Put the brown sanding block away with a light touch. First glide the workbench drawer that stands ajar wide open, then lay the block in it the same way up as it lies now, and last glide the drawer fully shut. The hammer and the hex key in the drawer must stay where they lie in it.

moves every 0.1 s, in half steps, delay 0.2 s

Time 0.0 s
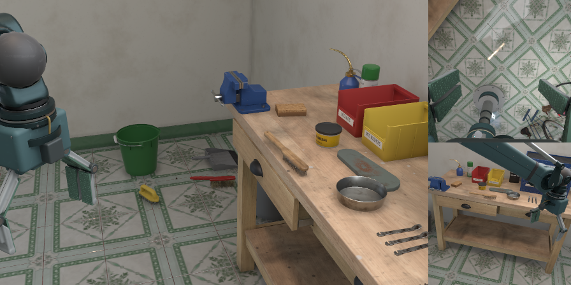C527 R423635435500600500450500413164e313497533

hold
R502502507
R506506517500498500500
R516512536500496497500
R525520555500492497496
R535526575500490497500
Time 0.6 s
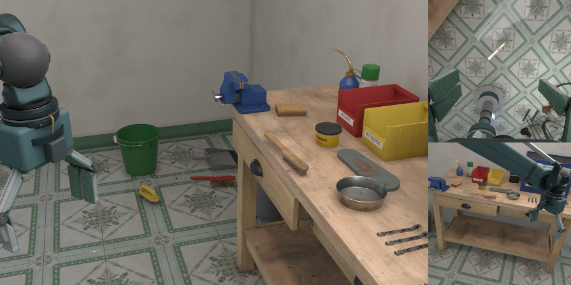C527 R425636439501600500452500412164e313496534

R541532586500490494500
R543532596500488494500
R544532597500488494496
R544534597503488494500
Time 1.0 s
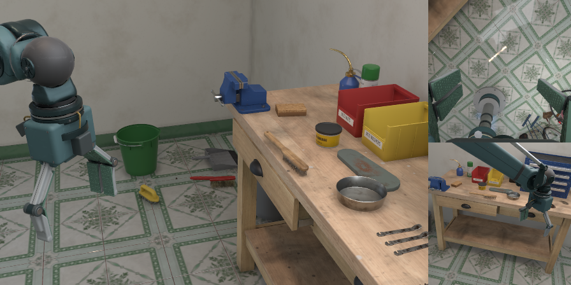C527 R433643458504600498459500409160e315495540

R543534596503488494500
R544534594503488494500
R543534596503488494496
R543534596503488494500
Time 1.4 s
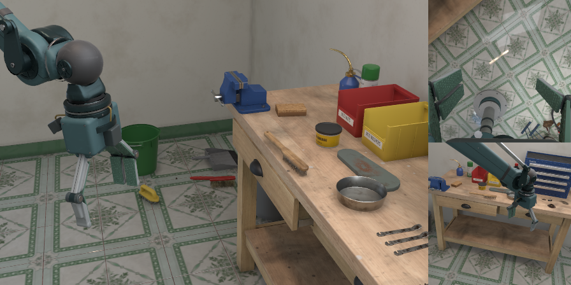C527 R442651479507600498467500405156e318495545

R544534597503488494500
R546534595504488493500
R546534595504488493496
R544534594503488494500
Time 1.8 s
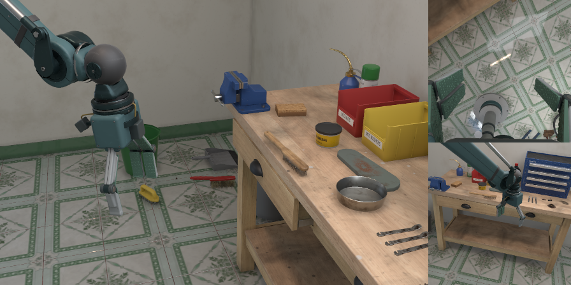C527 R452658500511599498476501403152e323496550

R544534597503488494500
R544532597503488494500
R544534597503486494496
R546534595504486493500
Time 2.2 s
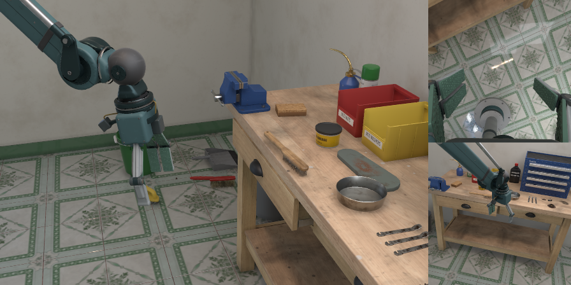C527 R462666521514599498485501401148e329498556

R546534595504488493500
R543534596503488494500
R544534597503488494496
R546534595503488494500
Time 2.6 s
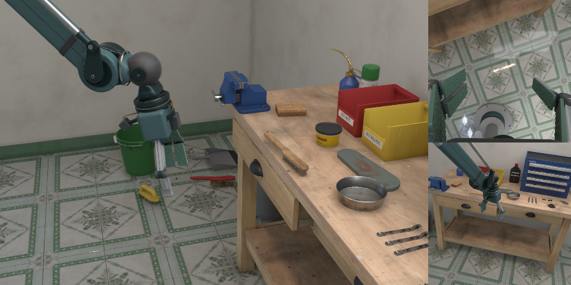C527 R471673543518598500494501400144e337502561

R546534595503488494500
R544534597503486494500
R544534597503486494495
R544534597503488494500
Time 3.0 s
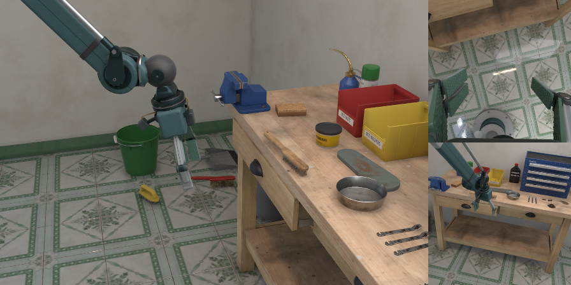C527 R481681564522598501503500400140e347506569

R546534595503488494500
R546534595503488494500
R546534595503488494496
R544534597503486494500
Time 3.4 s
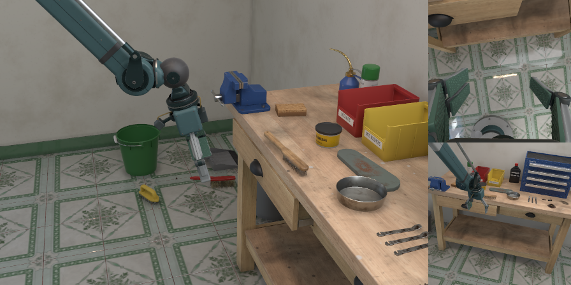C527 R490689585525597503512500401135e356513577

R546534595503486494500
R546534595501488493500
R546534595501488493496
R544534597503488494500
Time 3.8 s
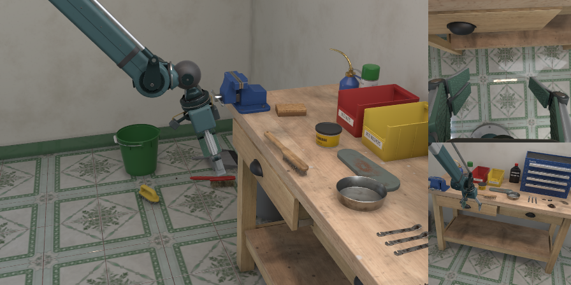C527 R500696606528596504521498402131e365520586

R544534597503488494500
R543534590503488494500
R536528579503490494500
R528520558503492494500
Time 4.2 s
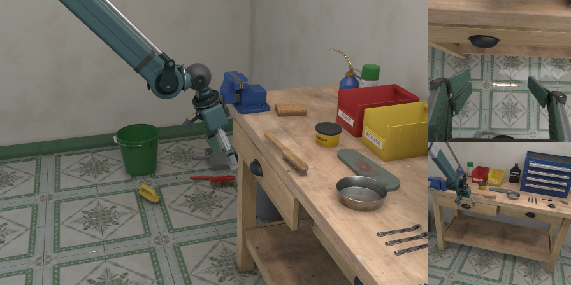C527 R509704627531595507530497405127e373530596

R519514539503494497500
R512508519503496497500
hold
hold
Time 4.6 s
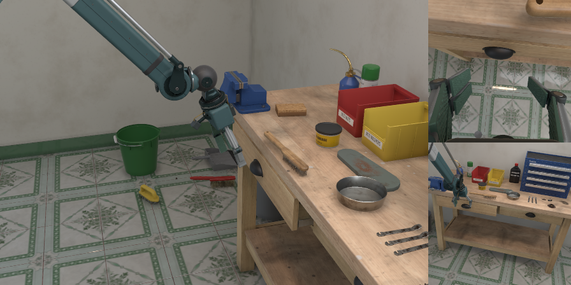C527 R514707637532594508534497406127e376534600

hold
R501502499500500500497
R507508501
R514518505
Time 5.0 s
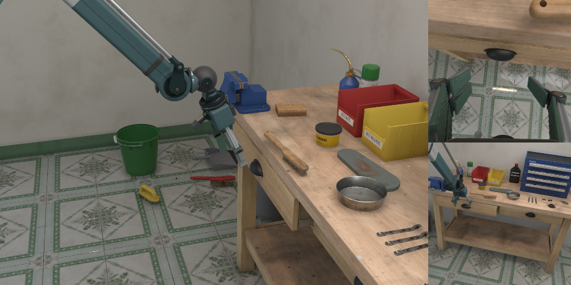C527 R514707637533594509534497406127e376534600

R525534509
R532546513
R536550514
R535546512
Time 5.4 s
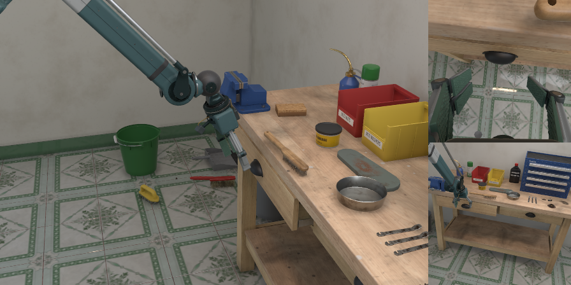C527 R519714638533594509534497406124e381541602

R529538510
R523524507501502499500
R517514505
R513510504500500500500
